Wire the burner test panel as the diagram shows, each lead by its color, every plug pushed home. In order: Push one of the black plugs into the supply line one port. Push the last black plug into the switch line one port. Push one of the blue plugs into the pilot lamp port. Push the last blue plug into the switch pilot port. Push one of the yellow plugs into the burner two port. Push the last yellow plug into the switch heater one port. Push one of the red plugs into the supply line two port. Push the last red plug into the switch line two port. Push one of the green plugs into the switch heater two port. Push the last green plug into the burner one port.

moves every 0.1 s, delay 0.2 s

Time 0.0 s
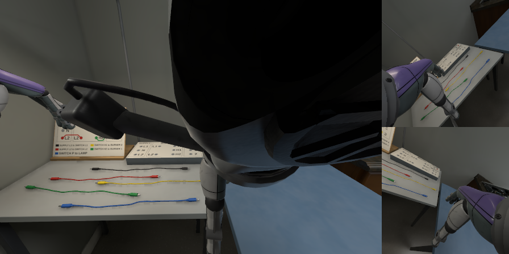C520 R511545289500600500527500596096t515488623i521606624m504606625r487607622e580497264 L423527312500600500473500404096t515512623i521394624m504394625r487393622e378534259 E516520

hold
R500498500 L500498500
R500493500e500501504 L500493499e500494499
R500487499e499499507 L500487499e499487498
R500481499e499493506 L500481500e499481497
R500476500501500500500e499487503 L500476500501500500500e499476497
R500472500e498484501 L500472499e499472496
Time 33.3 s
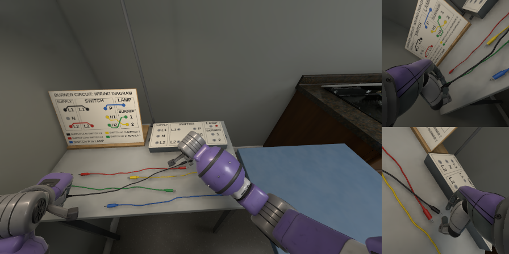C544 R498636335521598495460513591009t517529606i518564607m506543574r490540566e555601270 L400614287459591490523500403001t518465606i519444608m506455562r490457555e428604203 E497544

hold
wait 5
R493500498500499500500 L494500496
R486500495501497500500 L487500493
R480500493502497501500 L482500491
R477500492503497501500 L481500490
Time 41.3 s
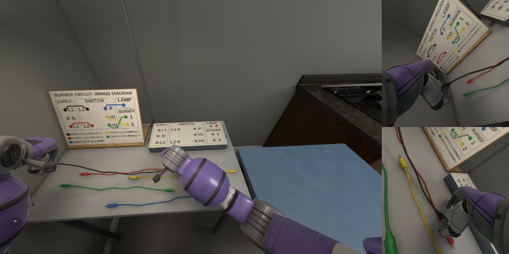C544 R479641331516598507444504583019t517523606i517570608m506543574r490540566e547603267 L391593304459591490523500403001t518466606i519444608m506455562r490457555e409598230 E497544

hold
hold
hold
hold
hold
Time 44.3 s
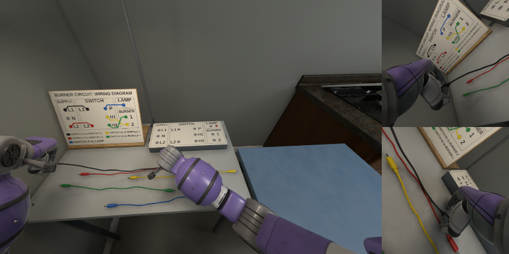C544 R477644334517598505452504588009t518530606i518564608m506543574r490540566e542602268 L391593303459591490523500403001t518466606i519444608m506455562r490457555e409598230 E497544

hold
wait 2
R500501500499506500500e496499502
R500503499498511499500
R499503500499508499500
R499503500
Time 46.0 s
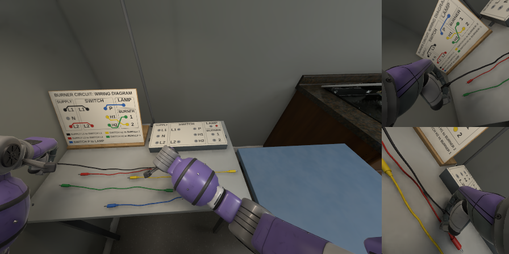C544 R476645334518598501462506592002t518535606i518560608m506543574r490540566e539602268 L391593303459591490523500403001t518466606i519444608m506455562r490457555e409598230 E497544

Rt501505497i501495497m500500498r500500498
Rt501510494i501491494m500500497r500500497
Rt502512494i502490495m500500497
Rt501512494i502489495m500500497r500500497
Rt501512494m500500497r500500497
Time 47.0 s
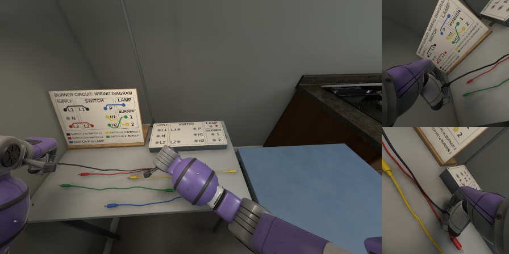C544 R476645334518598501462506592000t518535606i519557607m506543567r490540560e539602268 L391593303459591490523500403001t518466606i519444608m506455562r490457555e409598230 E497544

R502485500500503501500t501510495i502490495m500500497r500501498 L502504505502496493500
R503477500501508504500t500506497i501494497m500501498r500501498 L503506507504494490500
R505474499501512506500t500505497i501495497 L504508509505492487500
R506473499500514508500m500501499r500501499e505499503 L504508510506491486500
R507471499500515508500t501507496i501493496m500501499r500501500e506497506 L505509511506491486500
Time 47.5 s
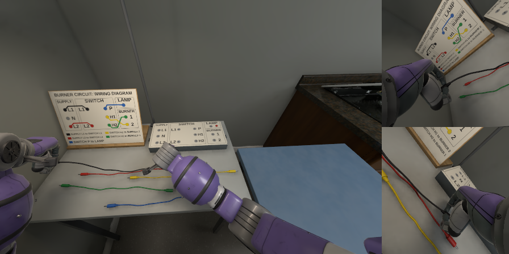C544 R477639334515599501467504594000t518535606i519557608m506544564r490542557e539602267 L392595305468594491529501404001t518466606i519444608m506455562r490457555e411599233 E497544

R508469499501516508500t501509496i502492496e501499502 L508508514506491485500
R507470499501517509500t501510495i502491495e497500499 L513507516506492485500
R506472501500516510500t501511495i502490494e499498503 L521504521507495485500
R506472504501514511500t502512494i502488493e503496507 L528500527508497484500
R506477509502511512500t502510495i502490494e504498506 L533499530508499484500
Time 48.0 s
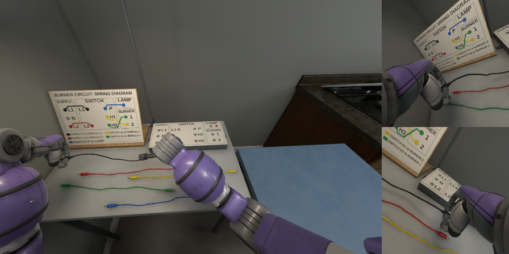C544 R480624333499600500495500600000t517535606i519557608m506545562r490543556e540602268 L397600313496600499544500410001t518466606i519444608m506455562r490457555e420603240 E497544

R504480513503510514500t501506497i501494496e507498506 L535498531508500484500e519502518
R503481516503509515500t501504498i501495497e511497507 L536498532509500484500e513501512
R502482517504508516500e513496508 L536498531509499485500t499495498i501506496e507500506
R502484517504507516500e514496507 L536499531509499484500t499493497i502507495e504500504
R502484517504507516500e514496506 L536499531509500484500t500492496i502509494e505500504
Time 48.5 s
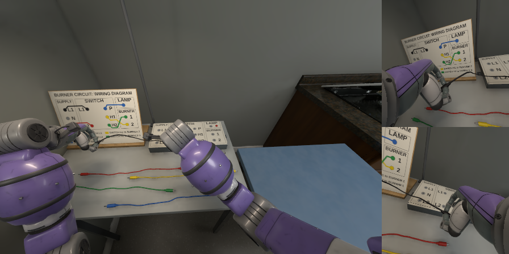C544 R482609339472596508519498598001t517535606i519557608m506545562r490543556e545600272 L418599331529594515547500412001t518466606i519444608m506455562r490457555e431604251 E497544

R502484518504508516500e514496506 L535500532510499484500t500490496i502510494e503500501
R503486519504507516500e514496505 L531502530510497485500t501489495i502511493e500501497
R502490520505506517500e515497503 L527505527510496485500t501488495i503512492e505503495
R503495523505506517500e517498502 L524508525511494485500e507504493
R503501526506505517500t500505498e519497503 L520510523511492486500e506505491
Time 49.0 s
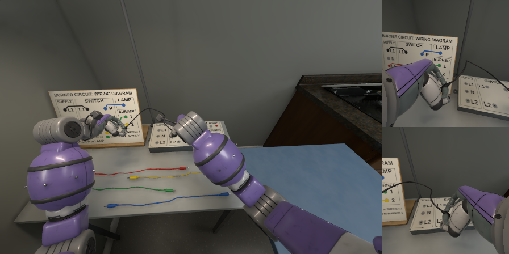C544 R482601350447582520533498594001t518535606i519557608m506545562r490543556e553598275 L437598349553579531550501413001t518465606i519444608m506455562r490457555e433605251 E497544

R504505529507504517500t500507497i501493496e519496503 L516511522511491487500e504504491
R504509531507503517500t501508496i502492495e511499499 L515512521510491487500e505504492
R503512532508503517500t501510495i502491494e501503495 L514512521510491488500e507503494
R503514531508503517500t501511495i502489494 L514512520510491488500e509503496
R503515531508503516500t502512494i502488493 L514513520510491488500e512503499
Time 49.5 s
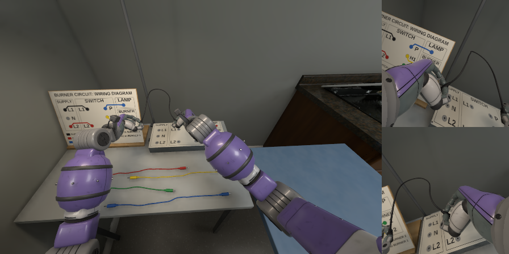C544 R483602366426559533541500591001t518535606i519556608m506545562r490543556e559597276 L448603362565556552562502422000t518465606i519444608m506455562r490457555e436607248 E497544

R501520531507503515500 L514519520510491489500e513502501
R498526527506502513500 L514525519508492491500e514501504
R495531519505502508500 L513530515505495494500
R493532510502501503500 L508531510502498497500
R492530504 L506528506
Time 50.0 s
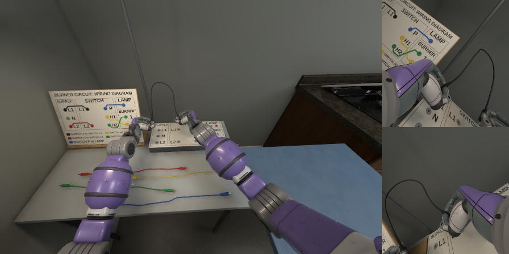C544 R483611382415533542544500590000t518536606i519556608m506545562r490543556e550598276 L456612373564533569573500432000t518465606i519444608m506455562r490457555e442607250 E497544

R493523503 L504523504
R496514501 L502513502t501491496i503511493
L500504501t500495498i502507495
Rt501508497i502492495 Lt500497499i501506496
Rt500504498i501495496
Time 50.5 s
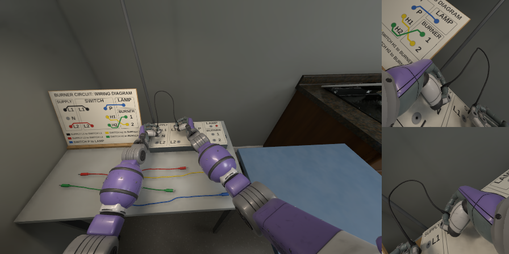C544 R480623384415531543545500589000t518536606i519556608m506545562r490543556e543597276 L459623376564531570574500432001t518465606i519444608m506455562r490457555e444607251 E497544

L500500500
Lt500495498
Ri501495497
hold
hold
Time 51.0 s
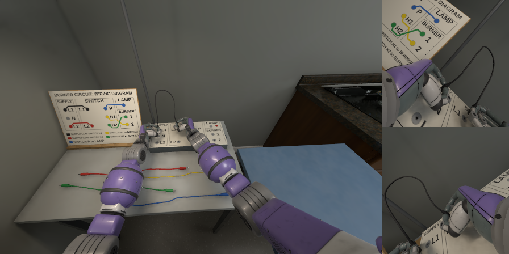C544 R480623384415531543545500589001t518535606i519557607m506545562r490543556e542597276 L458623376564531570574500433001t517466606i519444607m506455562r490457555e444607252 E497544

hold
hold
L500500505501497500500
R500501501 L500501510501493500500
L500501512500491501500
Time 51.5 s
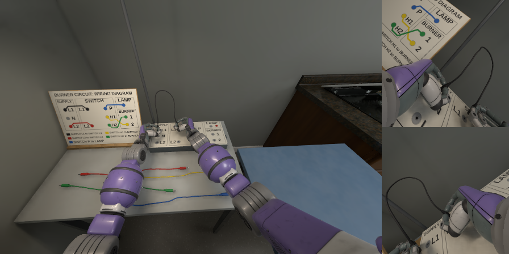C544 R480623384415531543545500589001t518535606i519556607m506545562r490543556e542597276 L458623377564531571574500433001t517466606i519444607m506455562r490457555e446607252 E497544

R500501501 L500502512500491501500
L500502512500491500500e530493512
R499501501 L500502510500492500500t501493497i502507495e524493511
L500502506500495500500t501492496i502509494
R500501501 L500502502t501493497i502507495
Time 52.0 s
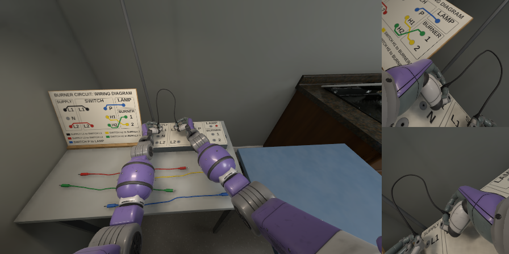C544 R480623385415531543545500589001t518535606i519556607m506545562r490543556e542597277 L458624383552531580584500445001t517466606i519444607m506455562r490457555e461604258 E497544

R500502500 L500502500t500495498i500505496
R500503500 L500503500
R500504500 L500504500e496500500
R500504500 L500505500i501506497e495501500
R500505500 L500505499e497500500
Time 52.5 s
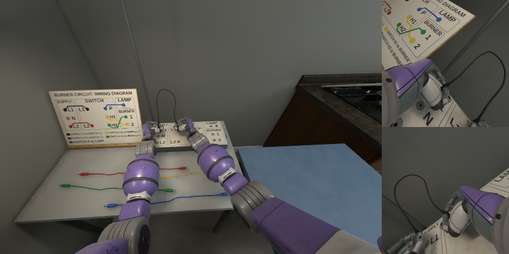C544 R480625385415531543545500589001t518535606i519556607m506545562r490543556e541596277 L458625384550530581585500447001t518466606i519444607m506455562r490457555e462604259 E497544

R500505500 L500505499e498500500
R503503499500500499500i501494497 L499503498498500501500e497501498
R505503497499500498500i501495497 L498503496497500502500e496503496
R506502495498500497500t500506498i501493496 L498503495497500502500t500494498i501507496e495504495
R506502495497500496500t500507497i502492495e514503498 L498503495496500502500t501493497i502508495
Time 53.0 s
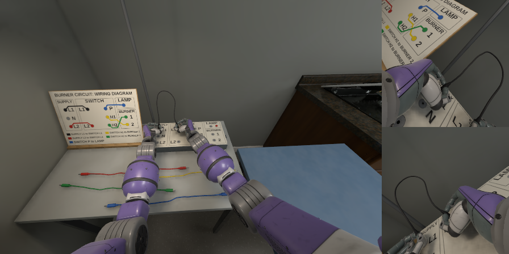C544 R480626385415531543545499589001t518535606i519556607m506545562r490543556e541596277 L458627384550531581585501447001t518466606i519444607m506455562r490457555e461604259 E497544

R504503497496500493500t500509496i502491494e513499503 L499503497493500504500t501491496i502510494
R502504499495500490500t500510495i502490493e510496506 L499504499490500505500t500490496i502511493e492500501
R501504499496500493500t501512494i502488493e506497505 L499504499493500504500t500489495i502512492e491500501
Re503499502 L499504499t501488495
hold
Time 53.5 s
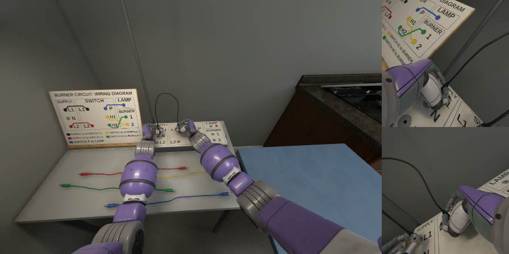C544 R482627383420544541545500589001t518535606i518557607m506545562r490543556e547596278 L457628383547544577585500447001t518465606i519444608m506455562r490457555e457605258 E497544

R500501500i503487492 L500503499499500500500i501512492
hold
hold
L500503499
hold
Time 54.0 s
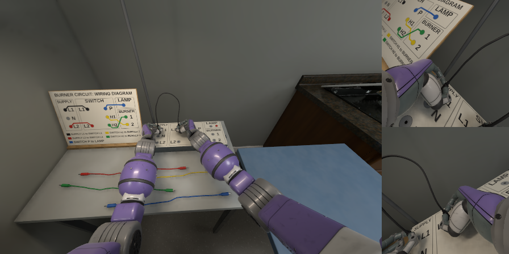C544 R482628383420545540545500589001t518535606i518557608m506545562r490543556e547596278 L457628382547545576585501447001t518465606i518443608m506455562r490457555e457605258 E497544

hold
hold
hold
hold
R499501500498500495500 L500500500495500503500e494500502
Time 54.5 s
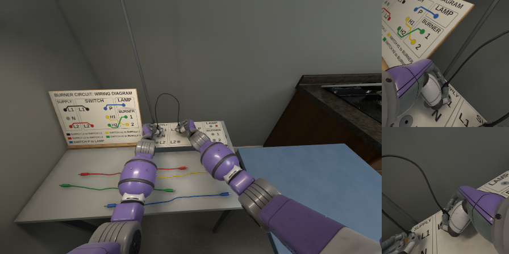C544 R482628383420545540545500589001t518535606i518557608m506545562r490543556e547596278 L457629382547545576585501447001t518465606i519444608m506455562r490457555e457605258 E497544

R499502500495500490500t501516492i504484489 L500499500490500505500t501485492i504516489e488499505
R499501500494500488500t500515492i503485489 L500499500489500506500t501484491i504517488e486497507
R500502499494500489500t501516491i504484488 L501500499490500506500i504517487e486496508
R501503499496500493500t501517491i504483488 L500502499493500504500
R501505499 L500504498497500502500e492499502
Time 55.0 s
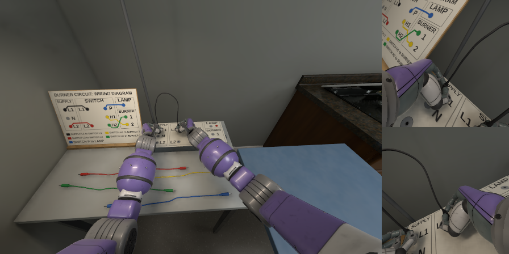C544 R482628383426556537545500589001t518535606i519557608m506545562r490543556e548594281 L457629382544556571585500447001t518465606i518443608m506455562r490457555e454604260 E497544

R500507498 L501506498e492500500
R500508497 L501508498e493501499
R500510497 L501509498e494501499
R500511498 L502510498e495501499
R500512498 L501510498e495500500
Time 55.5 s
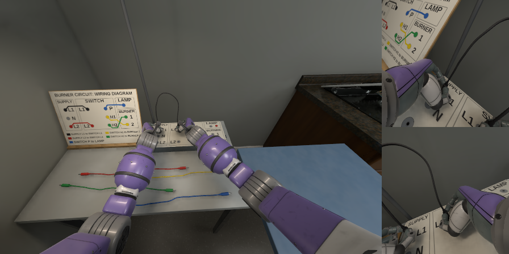C544 R482629383429561536545499589001t519535606i518557608m506545562r490543556e547593282 L457630382541561568585501447001t518465606i519443608m506455562r490457555e448603262 E497544

R500513497 L501510498498500500500e495500500
R500512497 L502511499e495500501
R499510498t498515491i504482487 L502510499498500500500e496500501
R499509498 L501509498
hold
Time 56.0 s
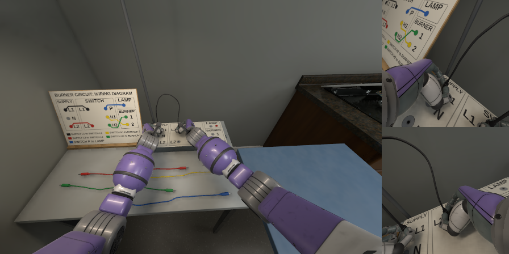C544 R482631383429561536545499589000t520536606i518558608m506545562r490543556e547593282 L457631382541561568585501448001t520465605i519443608m506455562r490457555e446602263 E497544

hold
hold
hold
L501506499496500501500
L500505499493500503500e494496506
L500506499e491496505
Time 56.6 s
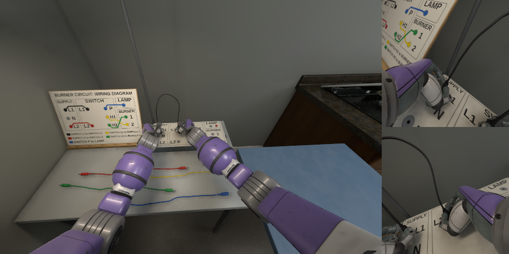C544 R482631383430561536545499589000t520536605i519558608m506545562r490543556e546593282 L457631382540563567585501447001t520465605i519443608m506455562r490457555e445602264 E497544

L500507499498500500500e493498502
L500508499e495499501
Rt497515492i504481486 L500508499t498485492e495499501
hold
hold
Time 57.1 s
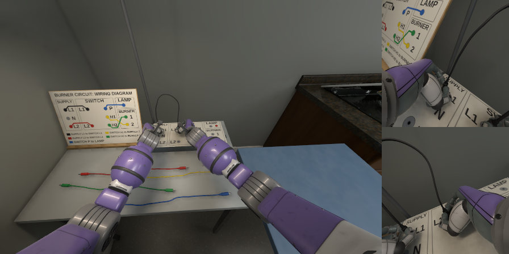C544 R482631383430561536545499589000t520536605i519558608m506545562r490543556e546593282 L457632382539567564585501447001t520465606i519443608m506455562r490457555e441600266 E497544

L500506499495500502500
L500505499493500503500e495495508
L499506499495500502500e493495506
L499507499e494497503
L499508499
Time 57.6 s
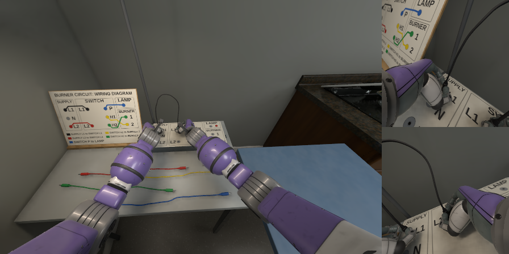C544 R482631383430561536545499589000t520536606i519558608m506545562r490543556e546593282 L456632382536572560585501447001t520465606i519443608m506455562r490457555e439598268 E497544

L499509499
hold
hold
R500505498 L500505499
R500502499 L500501499e495498501
R500499499t497514492 L501499499t497485493i504518487e494498502
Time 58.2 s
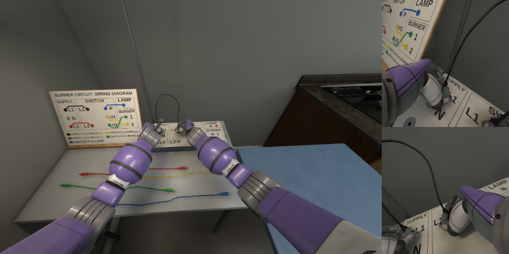C544 R482631383430561536545499589000t520536606i519558608m506545562r490543556e547593282 L456632382536572560585501447001t520465605i519443607m506455562r490457555e438598269 E497544

R500497499 L500497499
hold
L500498499500500500500
hold
Lt500484491i504518485
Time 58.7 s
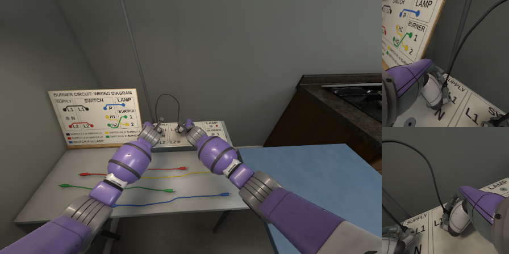C544 R482630382430562535545500589001t517536606i518558608m506545562r490543556e547593282 L457631381536572559585500447001t517465607i518443608m506455562r490457555e437597268 E497544

hold
hold
hold
hold
R501503498t500511494i503485489 L500504499t501487493i502514490
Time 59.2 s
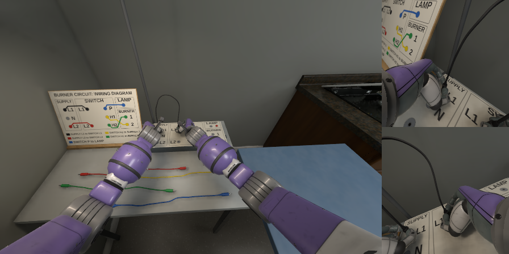C544 R482630383429561535545500589000t517536606i518558608m506545562r490543556e547593282 L457631382536572559585500447001t516466607i519444608m506455562r490457555e437597268 E497544

R501506498t500504498i501494497 L500507498t500496498i500505497
R501506499t500499500i499500500 L500507498t500501500i500499500
Ri499501500 L500506499t500502500
R501503499t500497501i500502500 L500503499t499503500i500498500
R500500499i500503500 L501498500t500503501i500498500
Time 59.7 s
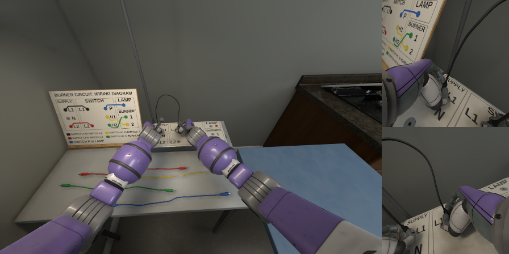C544 R482630383429561536545500589001t517536606i518558608m506545562r490543556e547593282 L457632382536572559585501447002t516466606i519443608m506455562r490457555e437597269 E497544

R500499500t500495500i500505499m500499502r500499502 Lt500505501i499493500m500501502r500501502
Rt500496500i499505499m500499506 Lt501502500i499494500m500501505r500501505
Ri499503500m500500507r500498508 Li499496500m500501506r500502508
Rm500500506 Lm500500506r500502507
Rm500500506r500499506 Lm500500506r500501505
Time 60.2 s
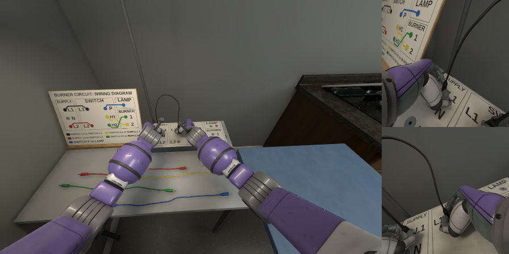C544 R482630383430562535545500589009t517530606i518565607m506544566r490542558e547593282 L457631382536572559585500447010t516471607i518436608m506456566r490458558e437597268 E497544

Rt501500500i500499500m500499505r500500503 Lt501500500m500501505r500500503
Rr500500503 Lr500500502
Rr500500503 Lm500500502
hold
hold
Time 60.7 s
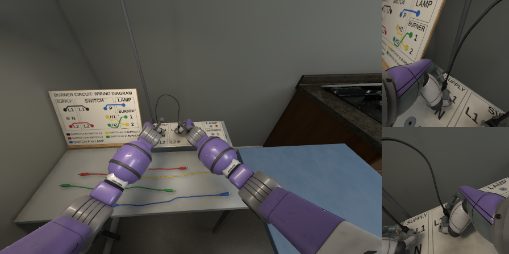C544 R482630383429561535545500589009t518530606i518564608m506543574r490540567e547593282 L457631382536572559585500447010t518471607i518436608m506457574r490460566e437597268 E497544

R506493497 L498497497
R513484493 L497492494
R518478489r500500499 L496489493
R519477485500499498500e531501494 L496489493
R518481474499497494500e535501491 L495489492
R516484464498495491500e535501488 L495488491
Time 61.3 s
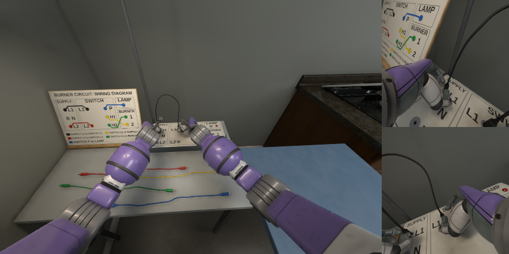C544 R487624380430561536545500589009t518530606i518564608m506543574r490540567e554594280 L456629380536572559585500447010t518471607i518436608m506456574r490460566e435598267 E497544

R516487456497494489500e535501486 L495487490499501501500
R515488454497493487500e533498487 L495486489
R515491452497493486500e531496488 L496489484498503502500
R516491453497493486500e529494490 L495491480498504504500
R517496455497493486500e527493490 L495493478497505504500
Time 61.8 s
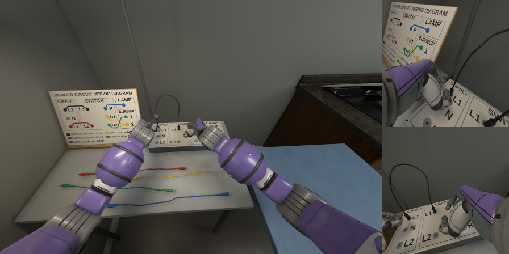C544 R497615358440575527536495593009t518530606i518564608m506543574r490540566e575594272 L453621374536573558584501446010t518471607i518436608m506456574r490460566e429598262 E497544

R520500457497492485500 L495494478497505504500
R522506460496492484500 L496493478497505505500
R524511464496492484500 L496495477496505505500
R525515467496492483500 L496494476496506505500e481496488
R526517469496492483500 L496495476497506505500e480495488
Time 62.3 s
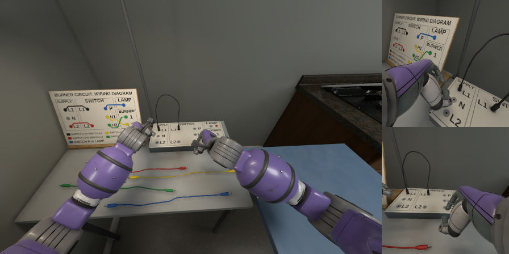C544 R508615336458589518524492597009t518530606i518564608m506543574r490540566e587591267 L451618363534578552580505440010t518471607i518436608m506456574r490460566e422599256 E497544

R526518470497492484500 L496495476497505506500
R526519470497492484500 L496495476496505505500
R526519469496492484500e518488489 L496494476496506505500
R526519469496492484500e517488490 L496495477496506505500
R526521469497493484500e515491488 L496495480497505505500
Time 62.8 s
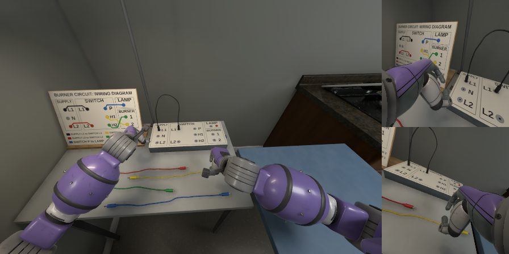C544 R524625317487599508505493600009t518530606i518564608m506543574r490540566e600585259 L448614348531585542572508431010t518471607i518436608m506456574r490460566e410595248 E497544

R525523470497493484500 L497497483497504504500
R521522476497494487500 L497496485498503503500
R516521483498495490500 L498497486498503503500
R508513491499497494500 L498498491
R502504497
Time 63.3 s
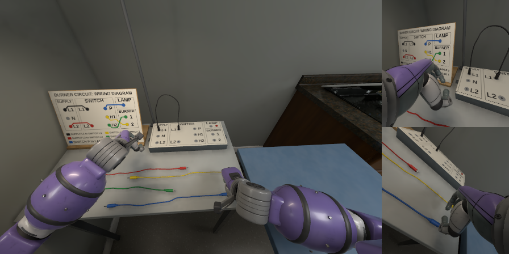C544 R538636302514599503491499600009t518530606i518564608m506543574r490540566e606582253 L446612337527589536565510425010t518471607i518436608m506456574r490460566e404592243 E497544

hold
hold
hold
hold
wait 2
L500499500
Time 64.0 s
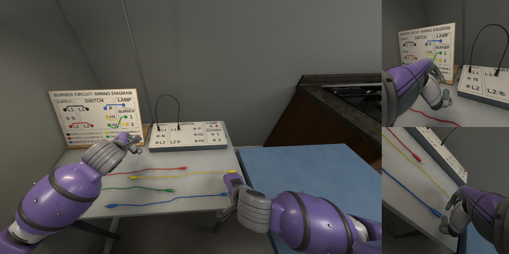C544 R539638300517599502489500599009t518530606i518564608m506543574r490540566e606582252 L446612336526590535564511424010t518471607i518436608m506456574r490460566e404592242 E497544

hold
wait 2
L500501500499501500500
L501502498499502501500
L503504495499504502500e505505493
L503508491497507503500e511511487
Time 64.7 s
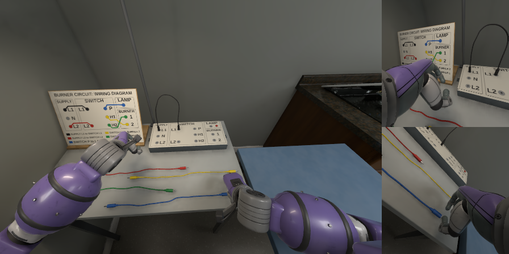C544 R539638300517599502489500599009t518530606i518564608m506543574r490540566e606582252 L446612336526590534564510423010t518471607i518436608m506456574r490460566e404592243 E497544

L503511487496510505500e514514481
L501514483496512507500e517516475
L497517478496513508500e520518469
L492520474495514510500e523518464
L486521471495513511500e525515461
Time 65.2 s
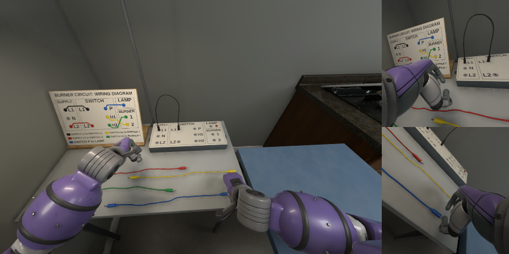C544 R539639300517599502489500599009t518530606i518564608m506543574r490540566e606582252 L446619327522595523546510412010t518471607i518436608m506456574r490460566e412600231 E497544

L480522467495513513500e527511457
L476524463494512514500e528507455
L473523460493511514500e527503456
L472521460493509514500e525499460
L472519460493508514500e523496463
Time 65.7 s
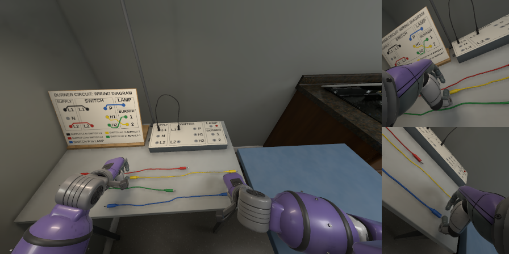C544 R539638300517599502489499599009t518530606i518564608m506543574r490540566e606582252 L436629310506599511524509403010t518471607i518436608m506456574r490460566e423604213 E497544

L475515464493507513500e520495470
L480511470494505510500e515495477
L486507479496504507500e510496485
L493504489497502504500e506498492
L497502496e503500498
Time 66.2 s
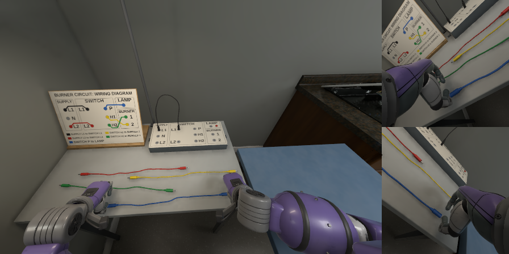C544 R539639300517599502489500599009t518530606i518564608m506543574r490540566e606582252 L421638290484599500509501400010t518471607i518436608m506456574r490460566e435602193 E497544

hold
hold
hold
hold
hold
hold
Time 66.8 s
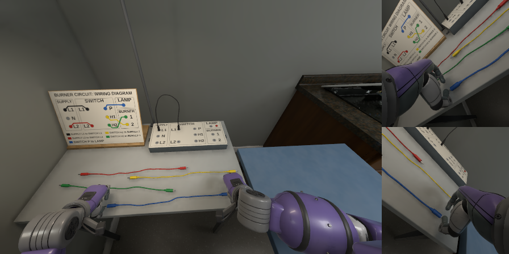C544 R539639300517599502489500599009t518530606i518564608m506543574r490540566e606582252 L421638289483598498509500400010t518471607i518436608m506456574r490460566e436602193 E497544

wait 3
R499501500 L502500500
R493504499 L508504501e497499499
R488508498499501500500 L513508502e495498498
R488511499 L512512501e500499498
R491512499 L509513501
R496512499 L505512500
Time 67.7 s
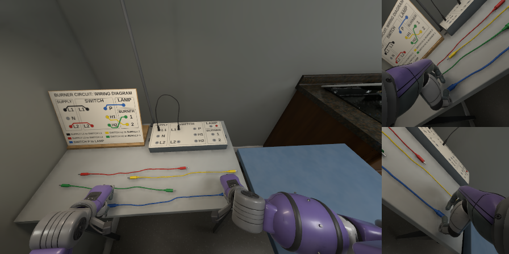C544 R535642300517599501490500600009t518530606i518564608m506543574r490540566e602586253 L425641290483598498509500400010t518471607i518436608m506456574r490460566e435602192 E497544

R499509500 L502510500
R500505500 L501506500
hold
R500502499500500499500
Ri500501501
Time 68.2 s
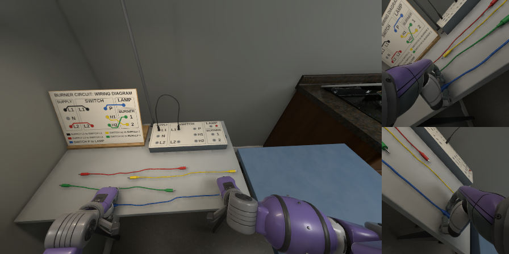C544 R534645300517599502490500600008t518530606i518564607m506543574r490540566e601588253 L426645290483598498509500400010t518471607i518436607m506456574r490460566e437602192 E497544

Li499500501
Rt500502500i500498501 Lt500497500i500502501
R500502500t500505500i501496501 Lt500495500i500504501
Li501505501
Ri501496501 Lt500497500i501505500
Ri500496501 Lt500498500i501505500
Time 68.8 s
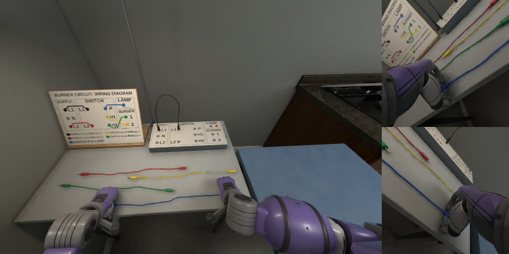C544 R534645300517598502490500600005t518533606i518562607m506543574r490540566e601588253 L426645290483599499509500400005t518468607i518438608m506456574r490460566e437602192 E497544

Rt500501500i500496501 Li500505500
Rt500499499i500499500 Lt500499498i500503499m500500499r500500499
Rt501504497i501495498m500500498r500500498 Lt501493495i501507496m500500497r500500497
Rt501509494i501491495m500500497r500500497 Lt501489493i502510493
Rt501511494i502490494m500500497 Lm500500497r500500497
